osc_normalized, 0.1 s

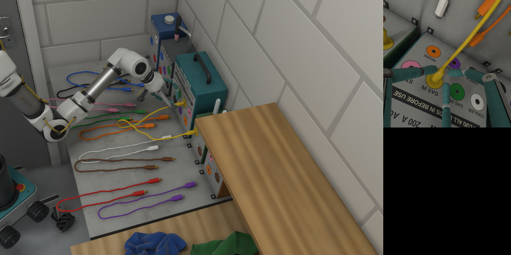R 591 -522 140, 49 -32 -81, 55 84 0, 26, tips 0 -27 196, 8 4 200, -20 10 200. Base. Camera -439 -1157 1372, 59 30 -75, 58 -81 13

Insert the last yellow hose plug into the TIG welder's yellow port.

[0.000, -0.002, 0.000, 0.000, 0.000, 0.000, 0.68, 0.000, -0.012, 0.006, 0.000, 0.000, 0.000, 0.000, 0.000, 0.000, 0.000, 0.000, 0.000]
